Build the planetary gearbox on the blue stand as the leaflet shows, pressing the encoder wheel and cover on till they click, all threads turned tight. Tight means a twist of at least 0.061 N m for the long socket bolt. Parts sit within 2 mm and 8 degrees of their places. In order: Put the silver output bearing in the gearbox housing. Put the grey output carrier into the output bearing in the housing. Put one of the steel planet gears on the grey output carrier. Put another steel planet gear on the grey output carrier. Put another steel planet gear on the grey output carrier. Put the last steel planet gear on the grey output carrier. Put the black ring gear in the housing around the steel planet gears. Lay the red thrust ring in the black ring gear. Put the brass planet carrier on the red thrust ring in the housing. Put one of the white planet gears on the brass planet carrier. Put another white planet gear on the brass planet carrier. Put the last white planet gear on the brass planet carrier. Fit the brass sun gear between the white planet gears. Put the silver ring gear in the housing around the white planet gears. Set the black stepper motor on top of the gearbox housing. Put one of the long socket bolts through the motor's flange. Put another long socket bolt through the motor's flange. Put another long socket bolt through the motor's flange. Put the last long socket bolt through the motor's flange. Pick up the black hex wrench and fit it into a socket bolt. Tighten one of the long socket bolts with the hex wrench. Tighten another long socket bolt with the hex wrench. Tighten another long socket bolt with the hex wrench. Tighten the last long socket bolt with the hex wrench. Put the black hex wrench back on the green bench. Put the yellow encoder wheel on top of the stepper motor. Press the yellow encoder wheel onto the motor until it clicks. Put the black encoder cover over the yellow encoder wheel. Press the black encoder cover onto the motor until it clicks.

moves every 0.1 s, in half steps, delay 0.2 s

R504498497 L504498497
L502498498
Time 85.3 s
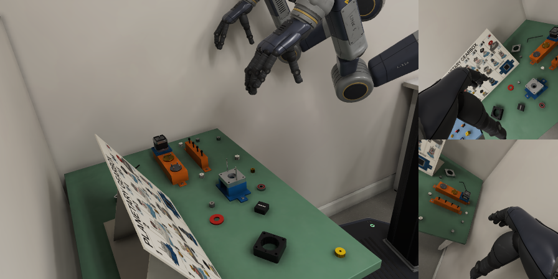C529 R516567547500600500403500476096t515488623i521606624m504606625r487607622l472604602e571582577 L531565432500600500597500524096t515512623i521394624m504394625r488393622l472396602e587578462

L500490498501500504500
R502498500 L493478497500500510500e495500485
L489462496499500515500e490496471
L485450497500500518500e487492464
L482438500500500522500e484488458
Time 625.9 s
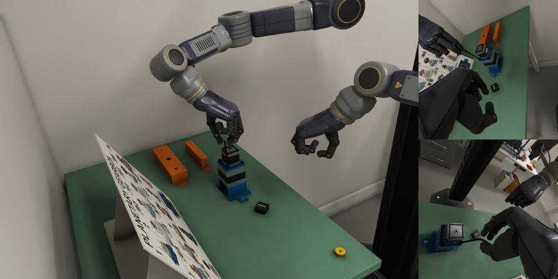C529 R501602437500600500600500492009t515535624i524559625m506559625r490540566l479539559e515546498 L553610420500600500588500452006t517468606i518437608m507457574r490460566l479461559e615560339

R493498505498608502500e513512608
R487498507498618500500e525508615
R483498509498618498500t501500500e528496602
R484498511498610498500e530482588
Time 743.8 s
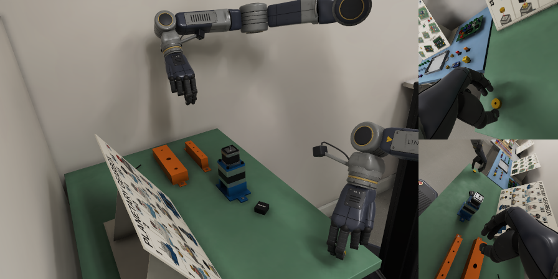C529 R475594491500600500537500407013t515532624i523561626m506561625r490540566l478539560e533547542 L560645385500600500556500583036t515479624i524428625m506428625r490459566l478461560e617577343

hold
hold
hold
hold
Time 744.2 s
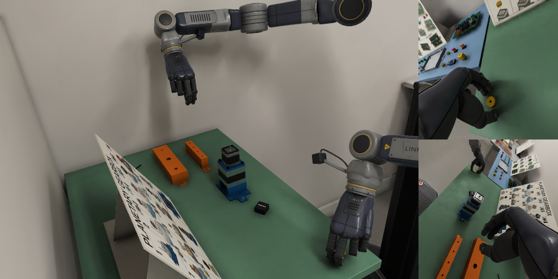C529 R475594491500600500537500407013t515532624i523561626m506561625r490540566l478539560e533547542 L560649385500600500556500583036t515479624i524428625m506428625r490459566l478461560e617578344

hold
hold
L500498502
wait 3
Lt500495500i500505500m500505500
hold
Lt500495500i500505500m500505500
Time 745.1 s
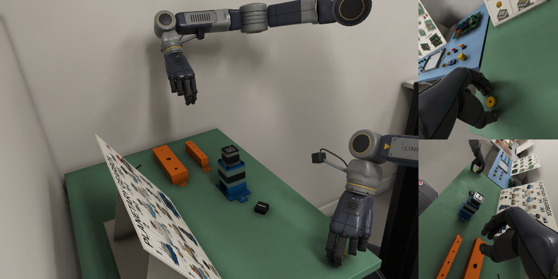C529 R475594491500600500537500407013t515532624i523561626m506561625r490540566l478539560e533547542 L560649385500600500555499583036t515479624i524428625m506428625r490459566l478461560e617578344

Lt500496500i500505500m500505500
Lt500497500i500505500m501505500
Lt500497500i500505500m501505500
Lt500496500i500505500m500505500
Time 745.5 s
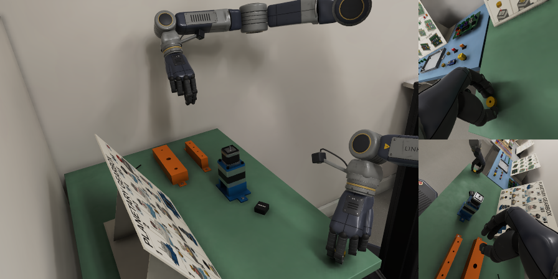C529 R475594491500600500537500407013t515532624i523561626m506561625r490540566l478539560e533547542 L560649385500600500555499583024t515473624i524434625m506435625r490459566l478461560e617578344

Li500505500m500505500
Lt499501500i500505500m500500499
Li500505500
Lt500496499i500501499m500503499
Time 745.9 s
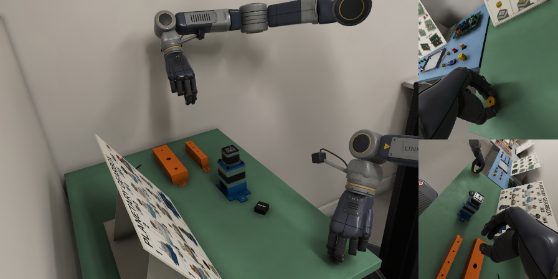C529 R475594491500600500537500407013t515532624i523561626m506561625r490540566l478539560e533547542 L560649385500600500555500583016t516471625i524440626m506439626r490459566l478461560e617578344

Lt501490498i499501499m499506499r500500498l501500499
Lt501493499m499505499r500500497l501500497
Lt500495499i500502499m500504499
Lr500500497l500500497
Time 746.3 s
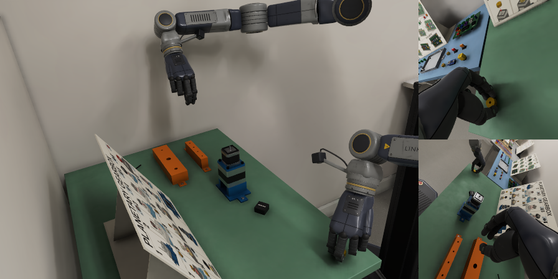C529 R475594491500600500537500407013t515532624i523561626m506561625r490540566l478539560e533547542 L560649385500600500555499583015t515471624i524442625m506440625r490459566l479461559e617578344

Lt500494498r500500497
Lt500493498l500499498
L502496500i499502500m499505498r500499498l500499498
L502486502r500499498
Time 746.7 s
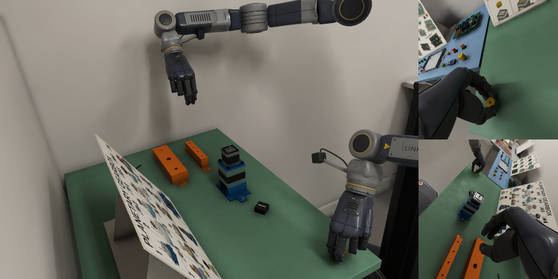C529 R475594491500600500537500407013t515532624i523561626m506561625r490540566l478539560e533547542 L560649385500600500555500583014t515471624i524443625m507440626r490460562l479461556e617578344

L499476504t499493499l500499498
L494470511500502500500r499499498
L484462523500506500500
L471450540500510500500t500492498
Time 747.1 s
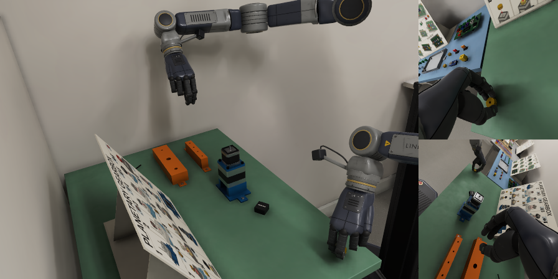C529 R475594491500600500537500407013t515532624i523561626m506561625r490540566l478539560e533547542 L560646385500600500555499583014t515470624i523443625m506440626r490459559l479459554e617578344

L460438555500514500500m500506497
L453432562500516500500r500499499e424518529
L450430567500516502500t500492498l500500499e414516537
Re498492498 L448430569500516502500t500491498r500499499e409512544
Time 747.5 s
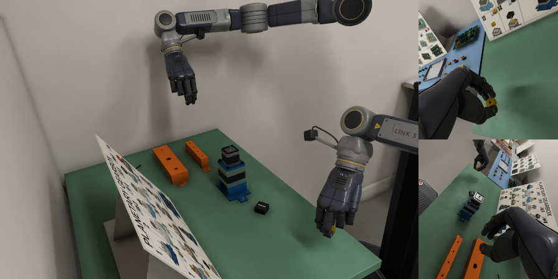C529 R475594491500600500537500407013t515532624i523561626m506561625r490540566l478539560e533547542 L554635393500600500561499579013t515470625i523443625m506440626r490458558l478459553e609581346

L447434572500516500500r500500499e406504551
L443440572500518500500r500500499e405494555
L439446575500518502500l500499499e407484557
L436454578500518502500e414476558
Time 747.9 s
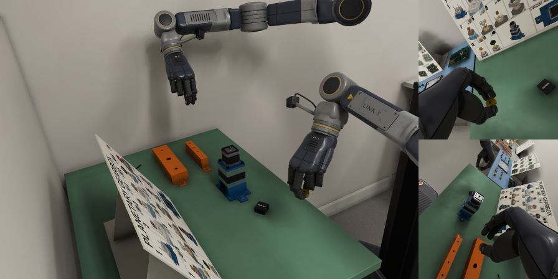C529 R475594491500600500537500407013t515532624i523561626m506561625r490540566l478539560e533545542 L542620408501600500570499571013t515470625i523443625m506440625r490457557l478459552e589583356

L434462578500518502500e422472560
L432470581500518502500e430470561
L430478581500518502500e439470561
L428486581500518502500e447470561
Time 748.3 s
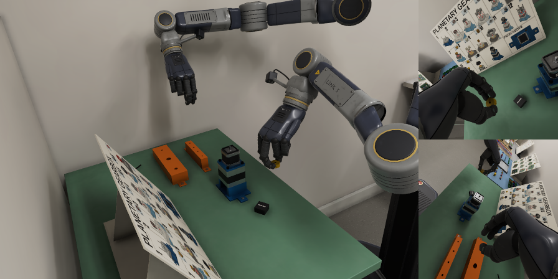C529 R475594491500600500537500407013t515532624i523561626m506561625r490540566l478539560e533545542 L528610425501600500579500561013t515470625i523443625m506440625r490457556l478458551e570579369

L430494577502516502500e457472559
L436500568502514502500
L447506553500512502500
L468510533500508502500
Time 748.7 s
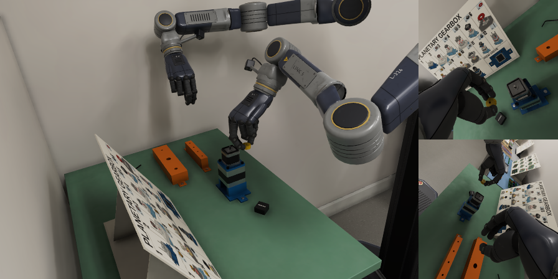C529 R475594491500600500537500407013t515532624i523561626m506561625r490540566l478539560e533546542 L512607443501600500586499550013t515470625i523443625m506440625r490457556l478458551e558572383

L484512513
L496508503
hold
Lt499491497m500507497
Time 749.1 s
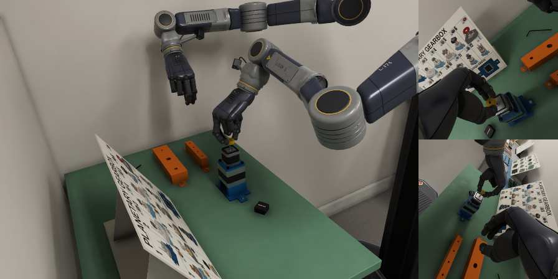C529 R475594492500600500537500407013t515532624i523561626m506561625r490540566l478539560e533546542 L503609451501600500589499545013t515470625i523443625m506440625r490457556l478458551e554570390

hold
hold
hold
L503498495
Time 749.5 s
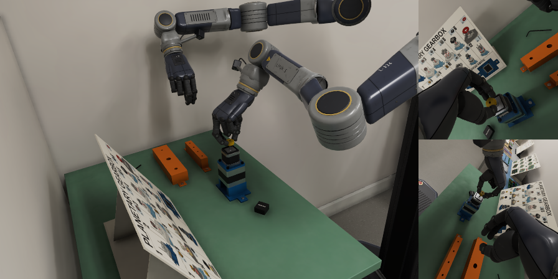C529 R475594491500600500537500407013t515532624i523561626m506561625r490540566l478539560e533546542 L503609452500600500589500545013t514470624i523443625m506440625r490457556l478458551e555570390

hold
hold
hold
L502506502496500503500
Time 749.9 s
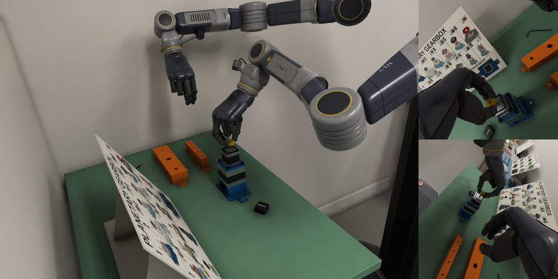C529 R475594491500600500537500407013t515532624i523561626m506561625r490540566l478539560e533546542 L503609451500600500589500545013t514470624i523443625m506440625r490457556l478458551e555570390

L503510504493500507500
L502508502
L502504500498500502500
L502502498498500500500
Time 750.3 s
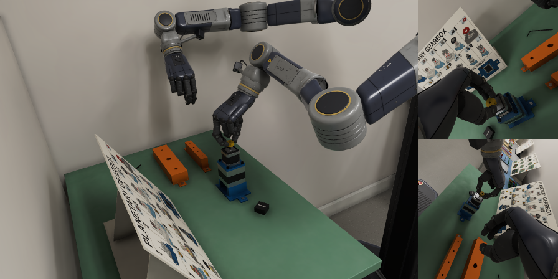C529 R475594491500600500537500407013t515532624i523561626m506561625r490540566l478539560e533546542 L503611452498600498589503545013t514470624i523443625m506440625r490457556l478458551e555571391

hold
hold
L502500500
L502502500
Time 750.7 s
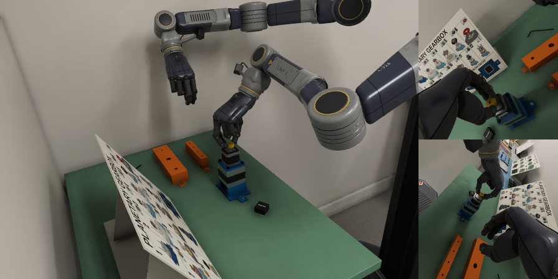C529 R475594491500600500537500407013t515532624i523561626m506561625r490540566l478539560e533546542 L503612452497600496589504545013t514470624i523443625m506440625r490457556l478458551e555571391

hold
L504504497
L504508497
Lt502493499i500502499m500504499
L502502498
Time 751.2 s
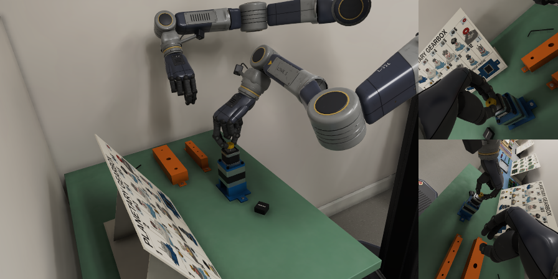C529 R475594491500600500537500407013t515532624i523561626m506561625r490540566l478539560e533546542 L503612452497600496589504545010t514468623i523444625m506442625r490457556l478458551e555571391

hold
hold
hold
Lt500495499i500501500m500503499
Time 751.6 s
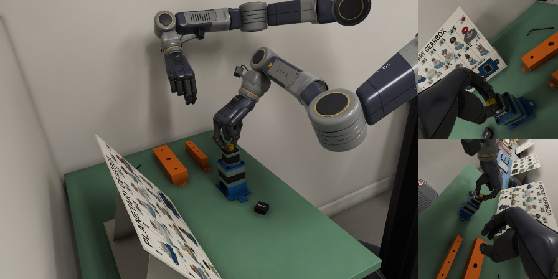C529 R475594491500600500537500407013t515532624i523561626m506561625r490540566l478539560e533546542 L503613452497600496589504545011t515469624i524444625m507441626r490457556l478458551e555572391

Lt500499500i500499500m500501500
Lt500501500i500498500m500499500
Lt500502500i500497500m500498500
L504500499t500503499i500496500m500497499
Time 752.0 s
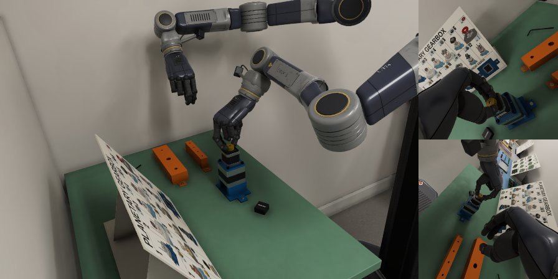C529 R475594491500600500537500407013t515532624i523561626m506561625r490540566l478539560e533546542 L503613452497600496589504545014t516470625i524443625m507440626r490457556l478458551e555572391

Lt500507499i500490500m500491499r500501502l500501501
Lt500505499m500492499r500502504l501502505
Lt500502500m500495500r500501503l500501503
Li500497500r500501507l501501505
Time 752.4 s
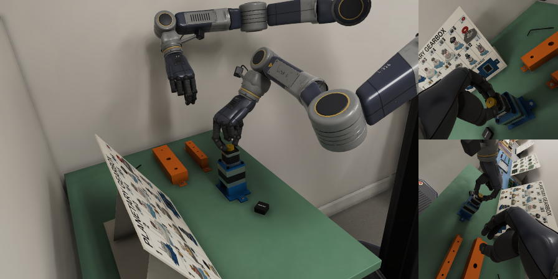C529 R475594491500600500537500407013t515532624i523561626m506561625r490540566l478539560e533546542 L503613452497600496589504545023t516474624i524438625m507435626r490458557l478458551e555572391

Lr500501505l500500503
Lr500501505
L502498498r500500502l500500502
hold
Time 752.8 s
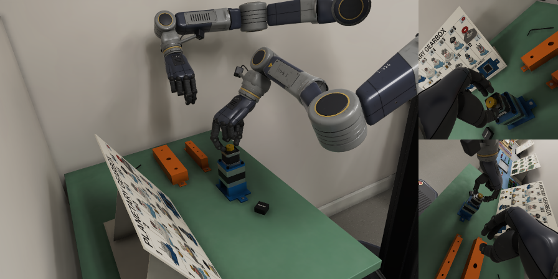C529 R475594491500600500537500407013t515532624i523561626m506561625r490540566l478539560e533546542 L503613452497600496589504545031t516476624i524431625m507430625r490460564l478460557e555572391

hold
L504486499t499502500i500498500m499498499l501501501
L508476500m499498499e494486499
L522482506m500499500e496490499
L532492508
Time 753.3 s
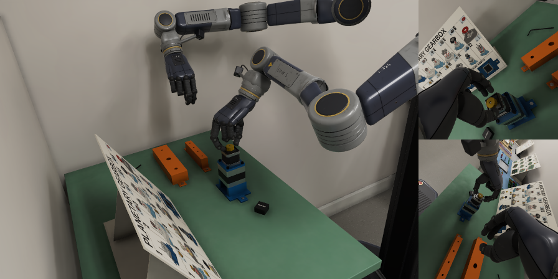C529 R475594491500600500537500407013t515532624i523561626m506561625r490540566l478539560e533546542 L503612451497600496589504545031t515476624i524430625m507430625r490460566l478460559e555571391

L530502508
L522506506
L513508502
L506510499
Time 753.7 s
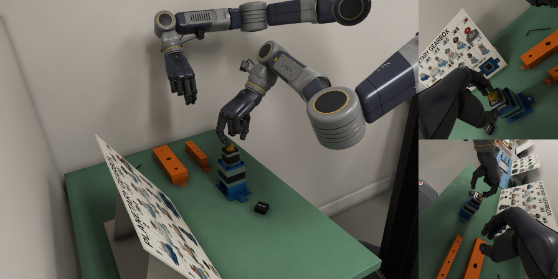C529 R475594491500600500537500407013t515532624i523561626m506561625r490540566l478539560e533545542 L508610453497600496589504545034t515478624i524429625m507429625r490460566l479461559e554571392

L502510498
L502508500
L504512499i500499501
L504514499m500499501
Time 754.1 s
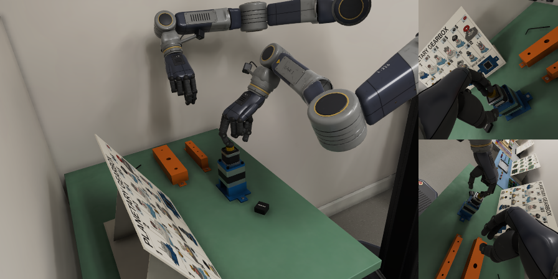C529 R475594491500600500537500407013t515532624i523561626m506561625r490540566l478539560e533545542 L509612454497600496589505545033t515478624i524430625m506430625r490460566l479461559e555572392

Lm500498501
Li500498501
L504514497
hold
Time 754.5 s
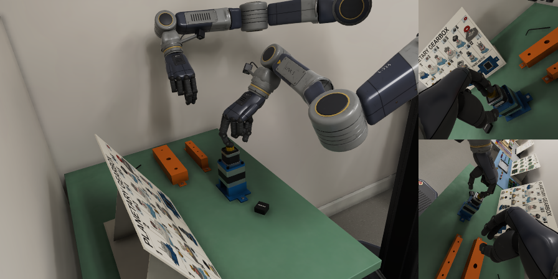C529 R475593491500600500537500407013t515532624i523561626m506561625r490540566l478539560e533545542 L509612454495600496589506545033t515478624i524430625m506430624r490460566l479461559e555572392

L504512497i500497501m500498502
L504502497m500497502
L499490496
L486488491
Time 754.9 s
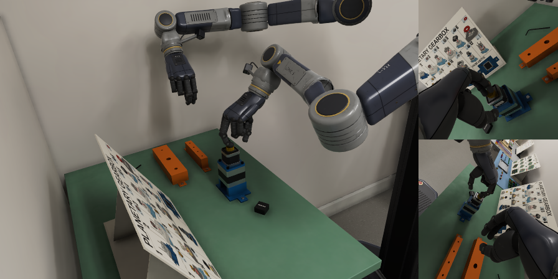C529 R475594491500600500537500407013t515532624i523561626m506561625r490540566l478539560e533546542 L509612454495600496589506545033t515478624i523430625m506430625r490460566l479461559e555572392

L477488486i500500499m500500499
L477498486i500501499m500501499
L484508489e499494494
L493516493i500501500m500501500
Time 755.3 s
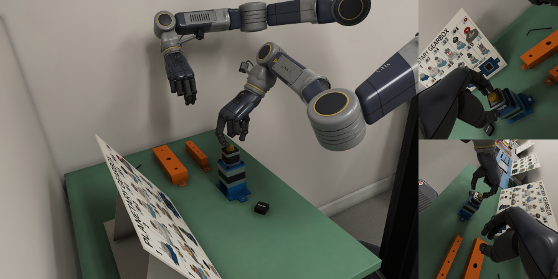C529 R475594491500600500537500407013t515532624i523561626m506561625r490540566l478539560e533546542 L506611452497600496589504545036t515478624i523427626m506427626r490460566l479461559e555571392

L497518496
L502512500
hold
hold
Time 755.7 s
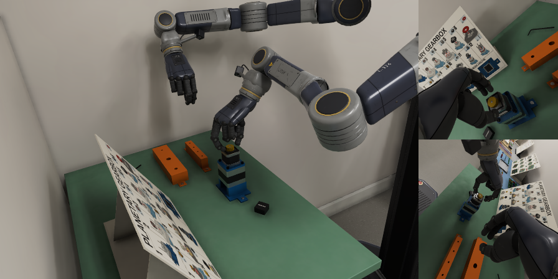C529 R475594491500600500537500407013t515532624i523561626m506561625r490540566l478539560e533545542 L504614451497600496589504545035t515478624i523429625m506428626r490460566l479461559e555571391

hold
Lt500496500i500505500m500506500
hold
Lt500496500i500505500m500506500
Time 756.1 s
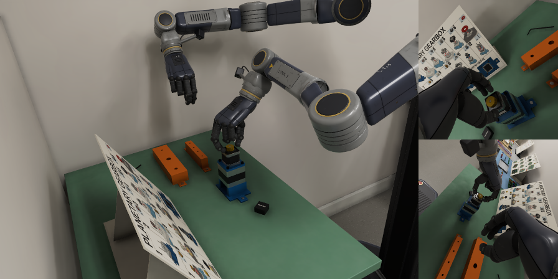C529 R475594491500600500537500407013t515532624i523561626m506561625r490540566l478539560e533545542 L504614451497600496589504545034t515478624i523429625m506429626r490460566l479461559e555572391

Lt500496500i500505500m500506500
Lt500496500i500505500m500506499
Lt500496500i500505500m500501499
Lt500496500i500505500
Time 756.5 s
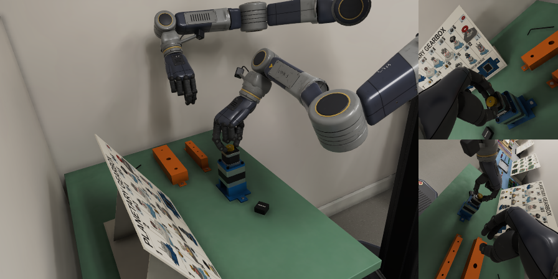C529 R475594491500600500537500407013t515532624i523561626m506561625r490540566l478539560e533545542 L504614451497600496589504545022t515473624i523436625m506435626r490460566l479461559e555572391

Lt500496500i500505500
Lt500496500i500506500
Lt500495500i500506500
Lt500501500i500507499
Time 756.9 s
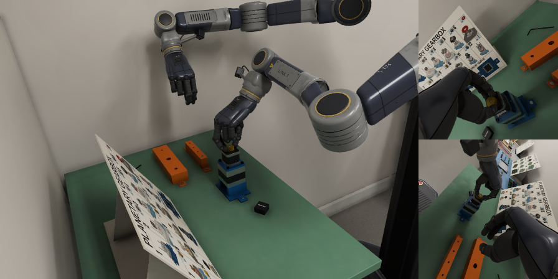C529 R475594491500600500537500407013t515532624i523561626m506561625r490540566l478539560e533545542 L504614451497600496589504545016t515469624i524441626m506436625r490460566l479461559e555572391

Lt500498499i500503499m500501500
Lt500493498i499503498m500504499r500500499l500500499
Li499502499r500500497l500500497
hold
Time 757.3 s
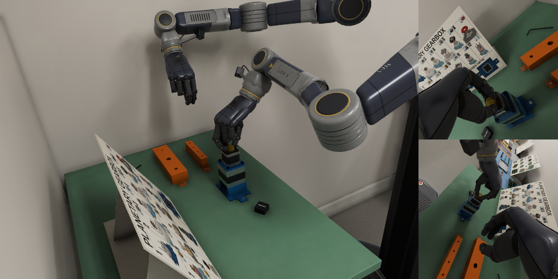C529 R475594492500600500537500407013t515532624i523561626m506561625r490540566l478539560e533545542 L504614452497600497589504544012t515468624i524447625m506436625r490460566l479461559e555572391

Lr500500497l501499497
Lr500500497l501499498
Ll500499498
Lr500499498l500499498
Lt500496499r500499498
L501500494
